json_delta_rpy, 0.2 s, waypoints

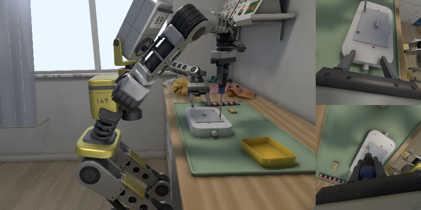R 413 -60 214, 0 0 -100, -74 -68 0, 29. L 368 142 63, 0 -75 -66, -100 0 0, 70. Base. Camera 136 -999 383, 1 96 -27, 100 -2 -2

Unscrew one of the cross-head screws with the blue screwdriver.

{"right": {"position": {"x": 0.2, "y": -0.1, "z": -7.3}, "rotation": {"roll": -0.1, "pitch": -0.1, "yaw": -28.1}, "grip": 0.00}, "left": {"position": {"x": -0.9, "y": 0.7, "z": -7.9}, "rotation": {"roll": 0.9, "pitch": -0.1, "yaw": -0.3}}, "base": {"forward": 0.2, "left": 0.1, "turn_left": 0.0}}
